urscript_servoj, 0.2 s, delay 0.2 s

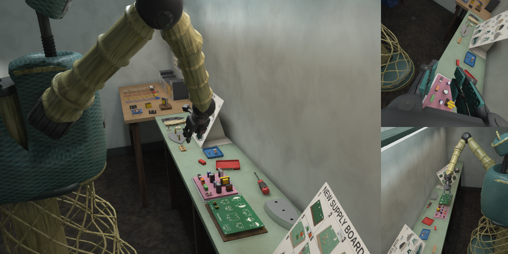R joints 135 27 28 127 16 -21 62, 553 -3 262, -11 68 -72, 96 27 11, 40. Torso joints 727. Camera 344 -1323 778, 14 93 -34, 98 -18 -7
servoj([2.3581, 0.4786, 0.4816, 2.2152, 0.2718, -0.3650, 1.0737])
rq_move(164)
set_torso([0.727])

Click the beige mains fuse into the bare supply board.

servoj([2.2369, 0.4730, 0.3756, 2.1525, 0.2766, -0.2869, 1.0583])
